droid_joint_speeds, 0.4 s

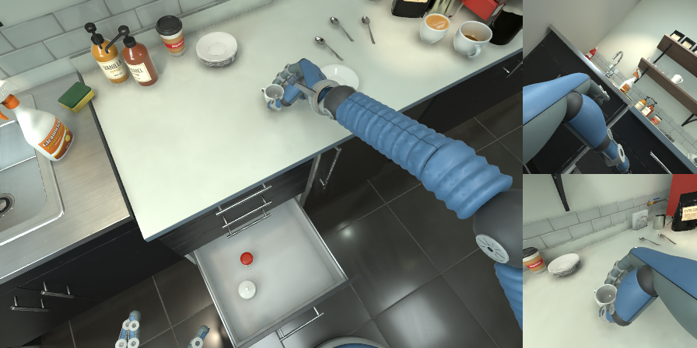R joints 133 -1 -13 69 -8 -13 77, 1003 -391 944, 55 33 -77, 51 -86 0, 53, tips 27 33 198, 42 115 199, 11 110 199, -18 65 102. L joints 120 37 5 126 -43 87 52, 682 273 814, 64 -76 -9, -75 -61 -24, 154, tips 26 17 196, 37 -167 198, 7 -168 200, -22 -169 194. Torso joints 18. Camera 517 62 1714, 35 -27 -90, -64 -77 -2

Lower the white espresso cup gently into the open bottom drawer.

[0.12, 0.00, 0.01, 0.04, 0.00, -0.07, -0.03, 0.75, -0.002, 0.003, 0.001, -0.002, -0.006, 0.000, 0.000, -0.006, -0.001, 0.000, 0.003, -0.013, 0.00, 0.00, 0.00, 0.00, 0.00, 0.00, 0.00, 0.00, 0.000, 0.000, 0.000, 0.000, 0.000, 0.000, 0.000, 0.000, 0.000, 0.000, 0.000, 0.000, 0.000]
